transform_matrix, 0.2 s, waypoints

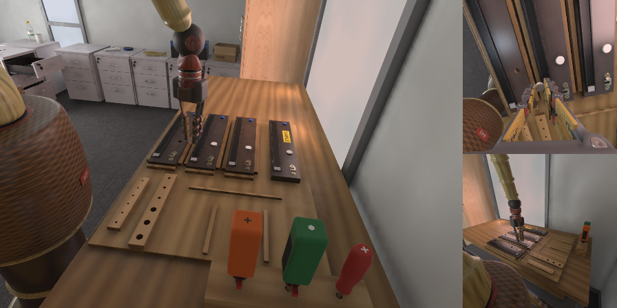R 512 85 92, 0 -1 -100, 89 -46 0, 20. Base. Camera 494 -615 487, 18 81 -55, 98 -17 6
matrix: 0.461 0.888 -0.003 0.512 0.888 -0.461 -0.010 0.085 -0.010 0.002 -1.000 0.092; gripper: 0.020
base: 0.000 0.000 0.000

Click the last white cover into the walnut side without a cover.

matrix: 0.445 0.896 -0.004 0.478 0.896 -0.445 -0.002 0.126 -0.004 -0.002 -1.000 0.087; gripper: 0.010
